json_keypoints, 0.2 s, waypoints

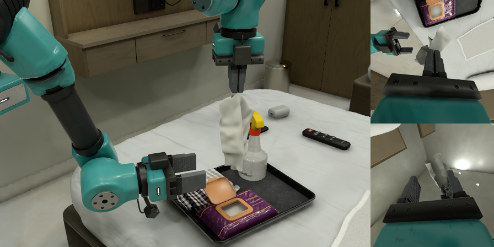R 715 123 728, 76 65 0, -65 76 1, 60. L 760 235 886, -1 0 -100, 86 51 0, 2. Camera 999 -498 1170, -40 81 -44, 90 43 -2
{"right": {"points": [623.3, 45.6, 727.8, 740.6, 93.0, 728.0, 688.9, 153.7, 728.5]}, "left": {"points": [760.7, 234.5, 1005.8, 769.2, 240.4, 885.8, 750.6, 229.4, 885.9]}}

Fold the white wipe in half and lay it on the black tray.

{"right": {"points": [636.3, 46.7, 730.9, 752.6, 95.2, 730.9, 702.8, 153.7, 731.5]}, "left": {"points": [760.8, 234.4, 1005.7, 769.6, 240.4, 885.7, 750.6, 229.1, 885.8]}}
